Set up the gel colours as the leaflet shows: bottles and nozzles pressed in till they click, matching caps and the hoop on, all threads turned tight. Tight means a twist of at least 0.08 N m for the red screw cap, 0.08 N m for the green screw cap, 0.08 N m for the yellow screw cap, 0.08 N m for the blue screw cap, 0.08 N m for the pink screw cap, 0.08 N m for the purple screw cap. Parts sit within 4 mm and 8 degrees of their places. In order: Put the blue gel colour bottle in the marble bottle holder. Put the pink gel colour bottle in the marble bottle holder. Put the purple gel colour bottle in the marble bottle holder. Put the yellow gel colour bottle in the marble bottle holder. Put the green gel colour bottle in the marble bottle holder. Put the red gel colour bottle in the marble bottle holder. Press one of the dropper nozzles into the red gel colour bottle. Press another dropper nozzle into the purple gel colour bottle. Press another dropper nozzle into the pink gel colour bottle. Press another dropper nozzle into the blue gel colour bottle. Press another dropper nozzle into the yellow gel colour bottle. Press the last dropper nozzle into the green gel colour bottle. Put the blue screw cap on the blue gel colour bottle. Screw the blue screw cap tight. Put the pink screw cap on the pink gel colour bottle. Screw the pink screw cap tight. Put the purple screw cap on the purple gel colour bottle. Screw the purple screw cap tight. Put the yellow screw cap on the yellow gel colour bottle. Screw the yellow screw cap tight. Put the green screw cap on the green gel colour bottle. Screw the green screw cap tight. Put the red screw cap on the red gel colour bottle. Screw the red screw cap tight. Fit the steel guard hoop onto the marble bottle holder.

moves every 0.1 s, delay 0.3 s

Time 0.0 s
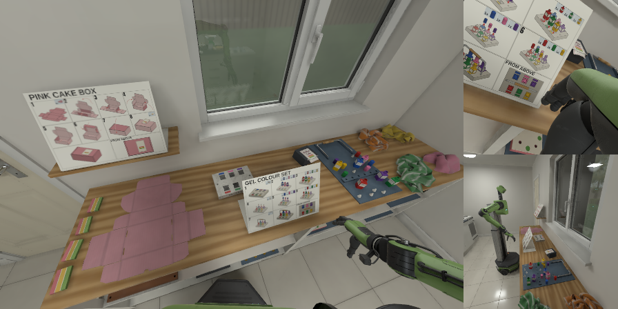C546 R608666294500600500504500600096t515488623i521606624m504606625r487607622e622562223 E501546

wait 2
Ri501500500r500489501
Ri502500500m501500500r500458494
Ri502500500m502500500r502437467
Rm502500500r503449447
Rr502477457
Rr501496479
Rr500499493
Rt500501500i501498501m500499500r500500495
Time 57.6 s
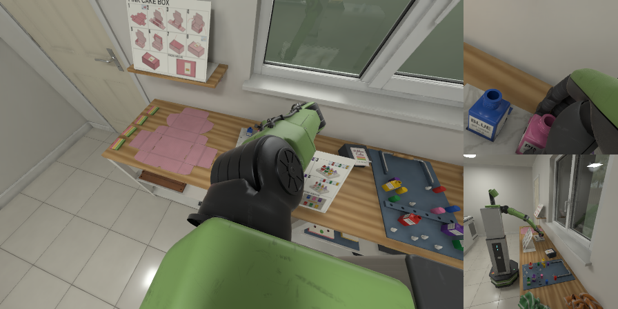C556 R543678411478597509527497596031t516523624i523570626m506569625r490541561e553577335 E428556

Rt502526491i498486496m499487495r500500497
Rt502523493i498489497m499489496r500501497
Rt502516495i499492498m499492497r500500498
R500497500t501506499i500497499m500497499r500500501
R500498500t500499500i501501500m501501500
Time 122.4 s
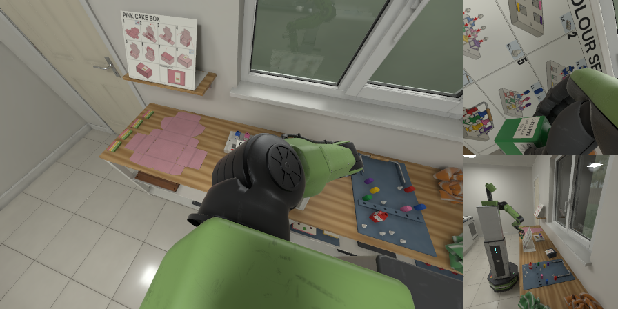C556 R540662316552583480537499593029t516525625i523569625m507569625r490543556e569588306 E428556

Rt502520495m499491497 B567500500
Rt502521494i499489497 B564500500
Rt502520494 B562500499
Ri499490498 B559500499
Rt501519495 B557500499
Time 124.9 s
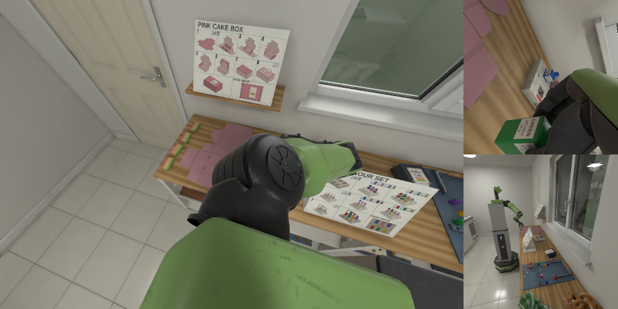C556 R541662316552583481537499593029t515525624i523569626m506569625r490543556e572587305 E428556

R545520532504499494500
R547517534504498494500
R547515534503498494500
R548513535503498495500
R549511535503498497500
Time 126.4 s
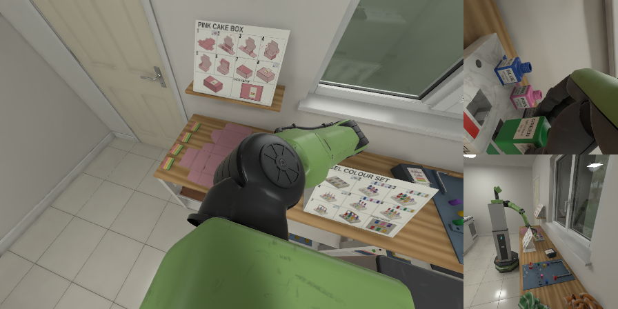C556 R612681361562578491529487595029t515525625i523569626m507569625r490543556e572577314 E428556

R502507501497498507500t501518495i499490497m500492497
R500505501498499504500t501522494i499488497m500490497
R499502500500500502500t501523493
Rt502524493i499488497m500490497
R500499500t502523493
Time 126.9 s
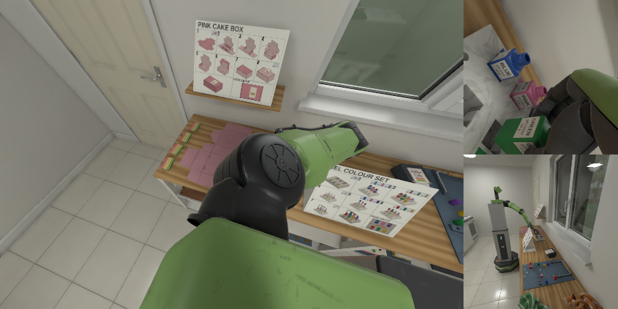C556 R618684364550586488527497596029t516525624i523569625m506569625r490543556e572579313 E428556

Rt502522493
R500502500499499499500
R499504500t501521494i499489498
R499506500499499499500
R500507500t502525492i498486497m499488496
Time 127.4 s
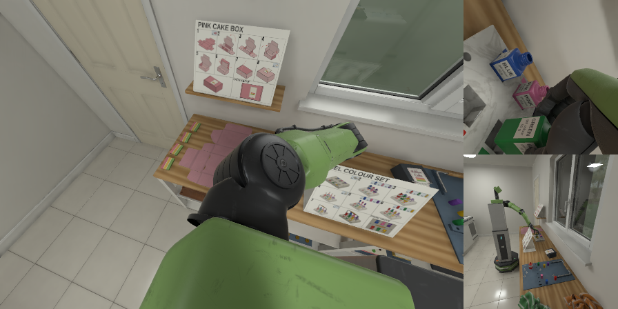C556 R618684364549586488527497596028t515526624i524569625m507569625r490543556e572579313 E428556

R499508500t504538483i497479493m499482492r500500501
R500508500t505543479i497477491m499479490
R500510501t505544478i497476491m499478490
R500511500499500500500t505544479r500500499
R500512500
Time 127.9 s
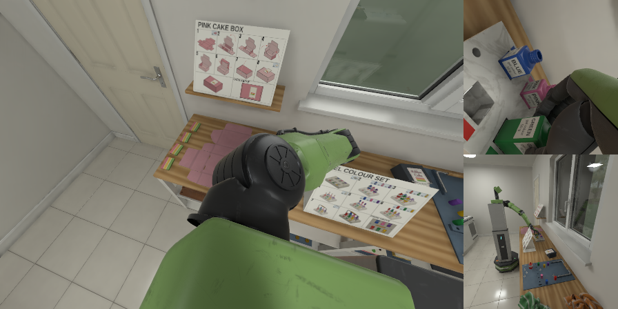C556 R617688364550585488526498596027t515526624i523569626m507569625r490543556e570585312 E428556

R500512501
R500512500
R500511500500500500500
R500513500499500500500
R500514500
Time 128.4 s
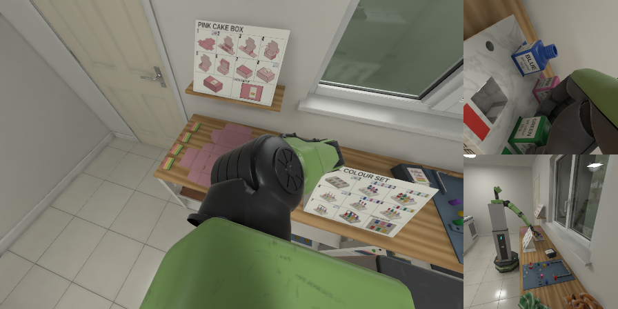C556 R618694365551585487527499596027t514526624i522568625m506569625r490543556e565593311 E428556

R501513500
R502512500499500502500t505535486i499482495m499484495
R501508500t502513497i500494499m500495499
R501503499t500501500i500500501m500500501
R501499499i500499500m501499500
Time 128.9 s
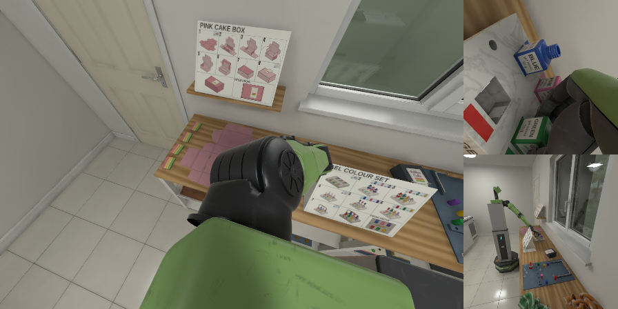C556 R619695366552584487527499596027t513525624i522567625m506568624r490543555e563598312 E428556

R501494499500500501500t502505500i502500500m501501501r500497510
R499491499t503512498i502497499m500498500
R499492499t502519496i501493498m500495498r500499505
Rt501524493i499489497m499490496r500501498
R499498501500500500500t501520494r500500497
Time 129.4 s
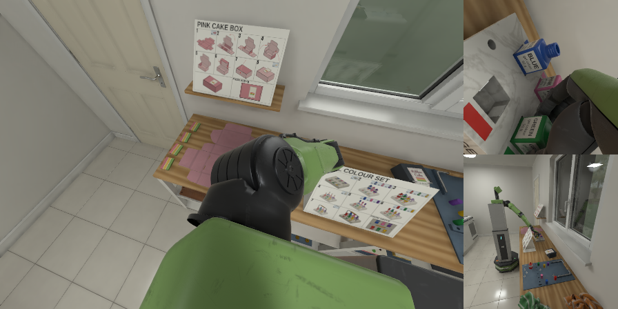C556 R617693364551585487527499596031t515525625i524570626m506571625r490540563e566591310 E428556

Rt500519495i498490498m500491497r500500497
Rt501518495r500500497
Rt500514496i499493498m500494498r500500498
Rt500505499i500498499m499498499r500500501
Rt500499500i500501500m499501500r500500502
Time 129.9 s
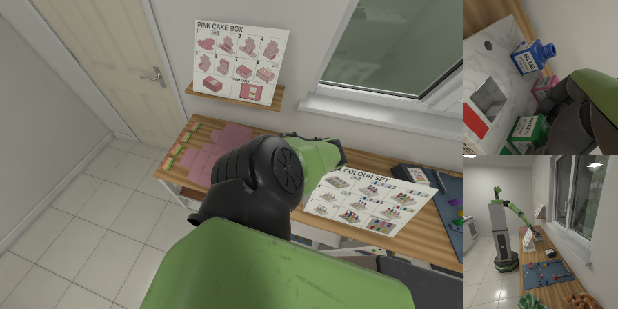C556 R617693364550585487527499596029t515526625i523570626m507570625r490541560e566591310 E428556

Rt500498500i500502500m500502500
R499498500t500498500i500504500m500504500
R500493500t500497500i500505500m500505500
R500485500501500499500t500495500i500503500m500503500r500500502
R500476500502500497500t500490499i500507500m500507500r500500503
R501471501503500495500t500492499i500505500m500505500r500500504
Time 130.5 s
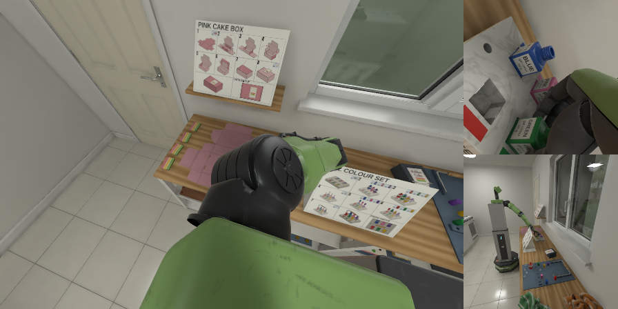C556 R617692364551585487527499596035t515523625i524573625m506573625r490541561e568589311 E428556

R507468511505501493500
R513470524508501492500
R520476529507501498500t501500500r500500501
R523482527504501506500
R523486516501501509500
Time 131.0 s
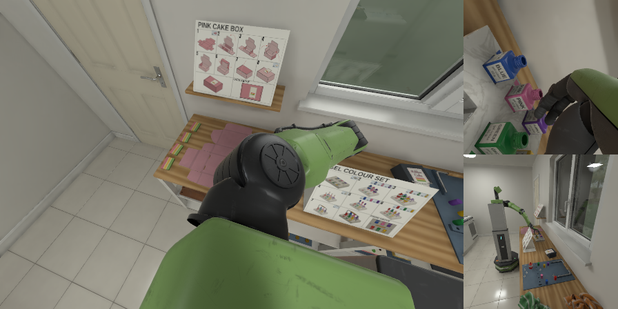C556 R619678368557581492527491596052t514513624i524580625m506580625r490540565e572576316 E428556

R517490507500501508500
R509494501
R502498500500500502500
hold
R500500501
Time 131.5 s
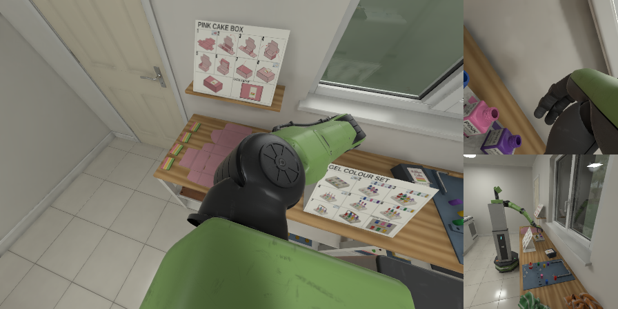C556 R629671377550586495529489595052t515513624i524580625m506580625r490540566e571576318 E428556

hold
hold
hold
B496500500
B489500500
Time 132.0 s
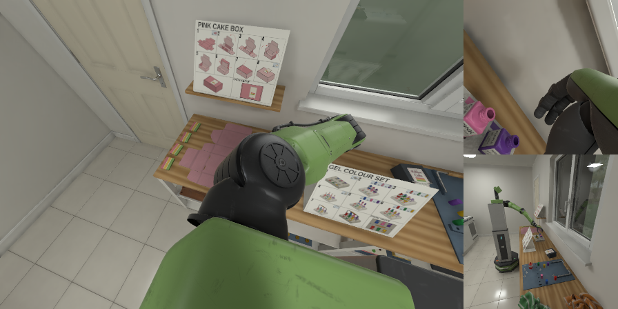C556 R630671377549587495529489595052t515513624i524580625m506580625r490540566e571576318 E428556

B481500500
B473500500
B465500501
B457500501
B450500502
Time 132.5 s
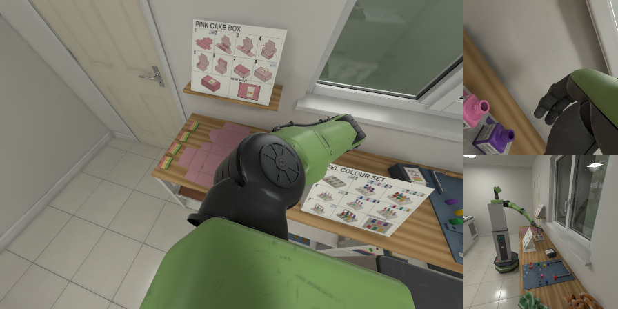C556 R630671377549587495529489595052t515513624i524580625m506580625r490540566e571576317 E428556

B444500502
B439500502
B435500502
B431500502
B429500502
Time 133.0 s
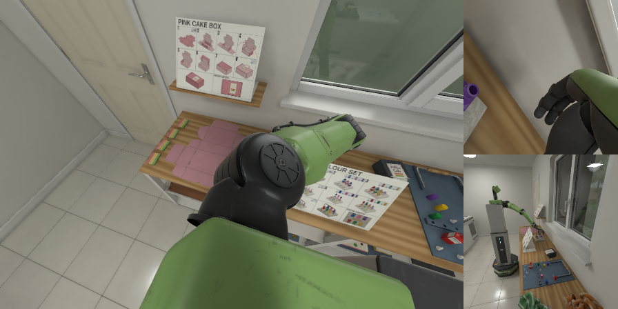C556 R630671377549587495529489595052t515513624i524580625m506580625r490540566e571576317 E428556

B426500502
B425500502
B425500502
B426500502
B428500502
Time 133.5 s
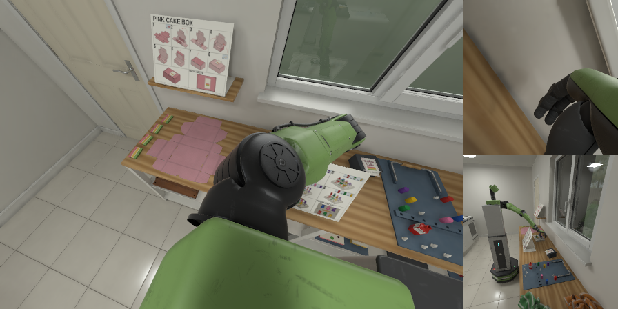C556 R630671377549587495529489595052t515513624i524580625m506580625r490540566e571576317 E428556

B430500502
B434500502
B439500502
B444500501
B450500501
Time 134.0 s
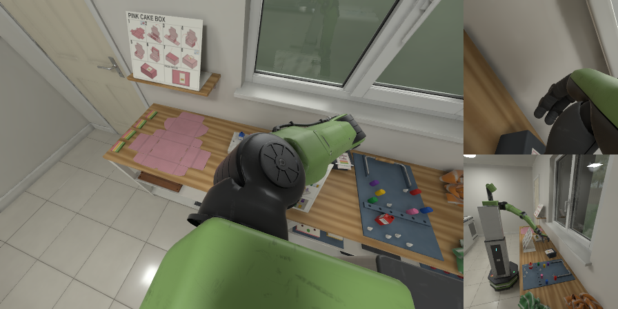C556 R629671377549587495529489595052t515513624i524580625m506580625r490540566e570576318 E428556

B456500501
B464500501
B472500501
B479500501
B487500500
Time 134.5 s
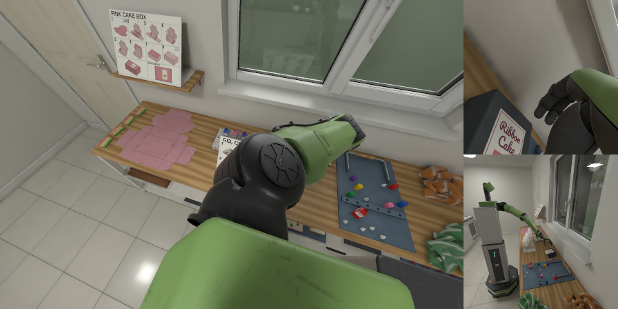C556 R629671377549587495529489595052t515513624i524580625m506580625r490540566e570576318 E428556

hold
hold
hold
hold
hold
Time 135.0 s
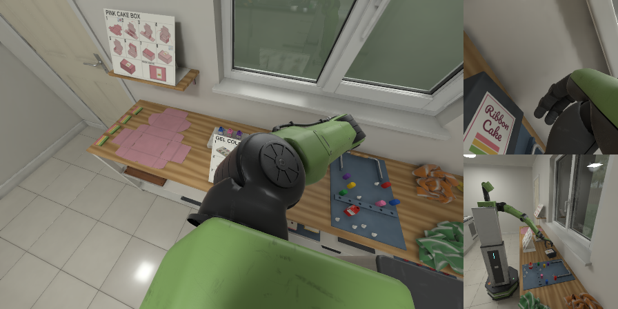C556 R629671377549587495529489595052t515513624i524580625m506580625r490540566e570576318 E428556

R506505487500503502500
R511511473500507503500
R516515459500510506500
R519516451499511508500
R523515445499512510500
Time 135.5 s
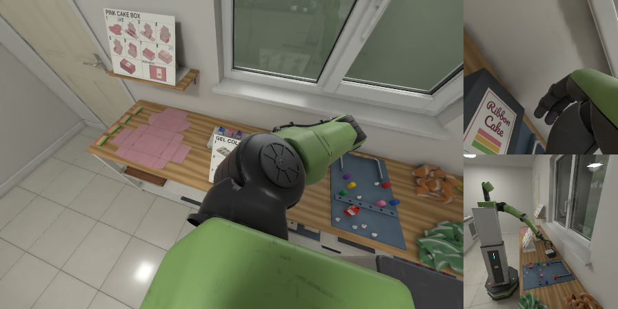C556 R632673371547588493534490594052t515513624i524580625m506581625r490540566e572577315 E428556

R524514443499513511500
R523511442498513511500
R521508441498513512500
R520504440498513512500
R518501438498513513500
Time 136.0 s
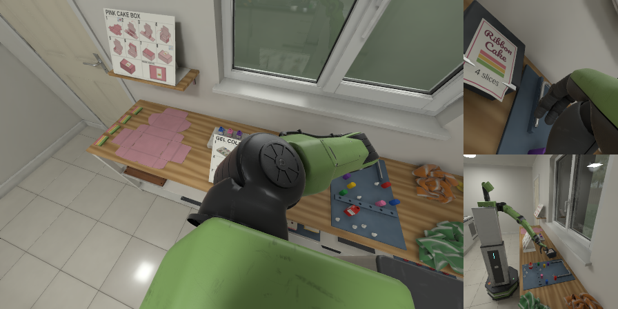C556 R641681344528594482554499584052t515513624i524580625m506581625r490540566e577581302 E428556

R516498438498513513500
R513496439498513512500
R509494446498511510500
R507493455498509508500
R504493467499507506500
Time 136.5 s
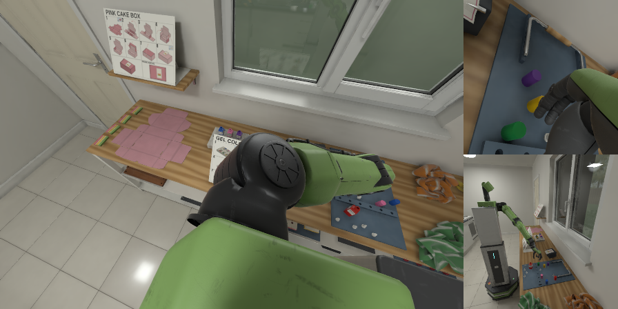C556 R649682312501597476571516569052t515513624i524580625m506581625r490540566e579584288 E428556

R502496477499505504500
R501497488
hold
hold
hold
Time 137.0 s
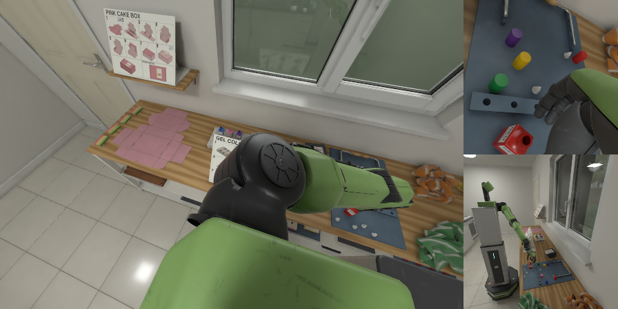C556 R650679297489596475576524560052t515513624i524580625m506581625r490540566e580585282 E428556

hold
hold
R499506500501501498500
R498513501501501495500
R497518501501502491500
R498518501500502489500
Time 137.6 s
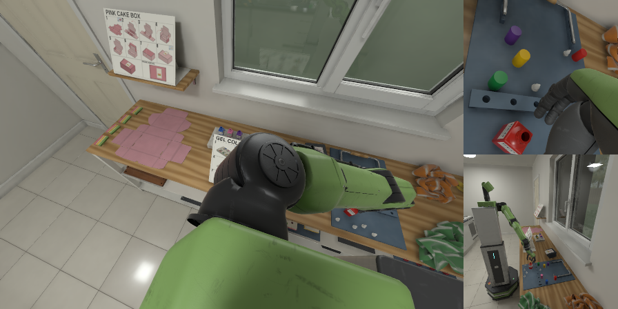C556 R650680297490596475576523560052t515513624i524580625m506581625r490540566e580585282 E428556

R498516500500502487500
R497514500500502487500
R498513500501502488500
R498514500501502491500t500504500i500496500m500496500
R499513500500501495500t500510499m500496499r500500499
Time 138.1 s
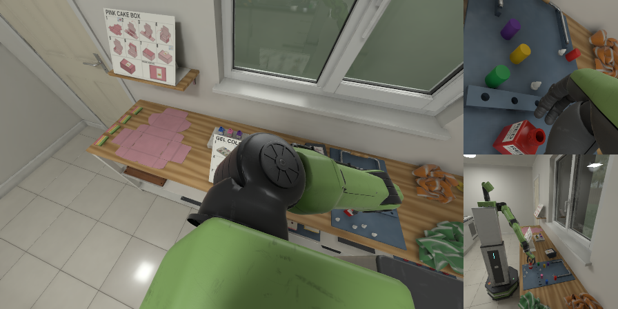C556 R650688297508597475582508557052t515513624i524580625m506581625r490540566e580586281 E428556

R500510500500500498500t500503500i500497500m500497500r500500501
Rt500510499i500495499m500495499r500500499
Rt500498501i501500500m500499501r500500501
R500500500i500501500
Rt500502501i500496501m501496501
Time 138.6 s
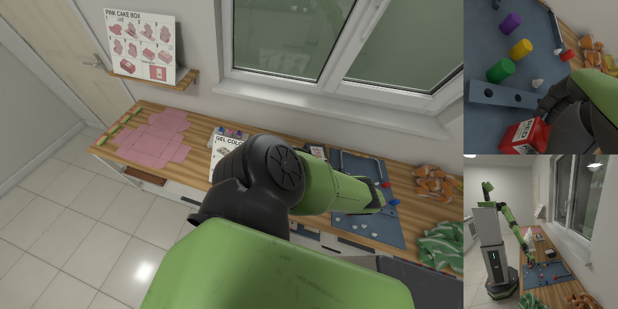C556 R650694297516596476583500556041t515520624i524575625m506576625r490540566e575594281 E428556

Ri500495500
Rt500505500i500495500m500494500
Rm500499500
Rt500512497i499494499m499494498r500500498
Rt502525493i499488497m499489496r500500497
